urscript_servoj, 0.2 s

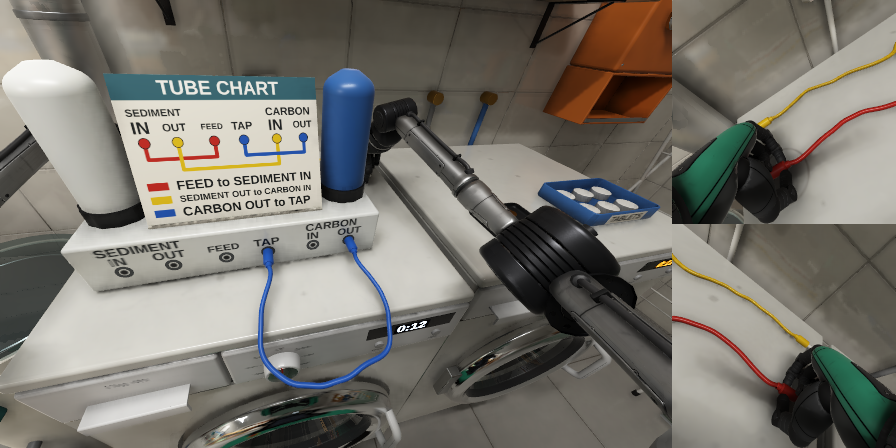R joints 91 20 -46 47 42 -69 16, 790 -218 -5, 1 0 -100, 100 1 1, 2, tips 17 34 106, 18 58 107, 7 44 64, -10 41 58, -21 41 52. L joints 90 24 -44 48 51 -67 15, 786 237 -5, 1 -14 -99, -100 0 -1, 2, tips 18 -33 106, 18 -58 108, 7 -44 64, -10 -42 57, -22 -41 52. Torso joints 127. Base. Camera 218 -19 320, 76 -19 -62, -20 -98 6
servoj([1.5876, 0.3456, -0.8103, 0.8162, 0.7350, -1.2009, 0.2790]) # right
rq_move(249) # right
set_thumb([0.017, 0.034, 0.106]) # right
set_index([0.018, 0.058, 0.107]) # right
set_middle([0.007, 0.044, 0.064]) # right
set_ring([-0.010, 0.041, 0.058]) # right
set_little([-0.021, 0.041, 0.052]) # right
servoj([1.5650, 0.4206, -0.7763, 0.8300, 0.8826, -1.1707, 0.2548]) # left
rq_move(249) # left
set_thumb([0.018, -0.033, 0.106]) # left
set_index([0.018, -0.058, 0.108]) # left
set_middle([0.007, -0.044, 0.064]) # left
set_ring([-0.010, -0.042, 0.057]) # left
set_little([-0.022, -0.041, 0.052]) # left
set_torso([0.127])
set_base([0.000, 0.000, 0.0000])

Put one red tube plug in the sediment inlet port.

servoj([1.5906, 0.3426, -0.8108, 0.8095, 0.7356, -1.2014, 0.2759]) # right
rq_move(255) # right
set_thumb([0.018, 0.040, 0.103]) # right
set_index([0.020, 0.051, 0.104]) # right
set_middle([0.007, 0.045, 0.063]) # right
set_ring([-0.010, 0.042, 0.056]) # right
set_little([-0.021, 0.042, 0.051]) # right
servoj([1.5667, 0.4179, -0.7768, 0.8238, 0.8827, -1.1702, 0.2524]) # left
rq_move(255) # left
set_thumb([0.018, -0.040, 0.103]) # left
set_index([0.020, -0.050, 0.104]) # left
set_middle([0.007, -0.045, 0.063]) # left
set_ring([-0.011, -0.042, 0.056]) # left
set_little([-0.021, -0.041, 0.052]) # left
set_base([0.000, 0.000, -0.0001])
